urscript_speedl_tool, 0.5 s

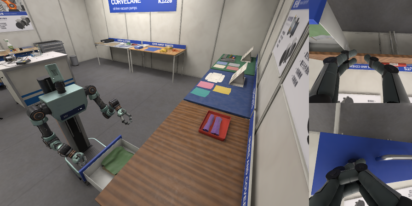R -520 999 642, 79 57 -22, 26 0 96, 0, tips 0 3 137, 12 -32 61, -12 -32 61. L -251 859 997, 63 64 -44, 57 0 82, 17, tips 0 18 146, 12 -16 147, -12 -17 147. Base. Camera 1716, -1 55 84, 100 2 0

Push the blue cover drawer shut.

speedl(in_tool([-0.034, -0.020, 0.048, 0.00, 0.00, 0.00]), a=5) # right
rq_move(255) # right
set_thumb([0.000, 0.000, 0.000]) # right
set_index([0.000, 0.000, 0.000]) # right
set_middle([0.000, 0.001, -0.001]) # right
speedl(in_tool([0.000, 0.000, 0.000, 0.00, 0.00, 0.00]), a=5) # left
rq_move(221) # left
set_thumb([0.000, 0.000, 0.000]) # left
set_index([0.000, 0.000, 0.000]) # left
set_middle([0.000, 0.000, 0.000]) # left
set_base([0.000, 0.000, 0.000])
